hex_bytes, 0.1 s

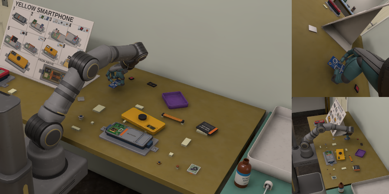R -80 959 1620, 0 100 0, -81 0 59, 17, tips 14 18 91, 14 58 92, 5 37 54. Base. Camera 991, 3 53 85, 100 -6 0

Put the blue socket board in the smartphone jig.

81C7267E08077FA9B2FA1800800800800800800800800800800800800
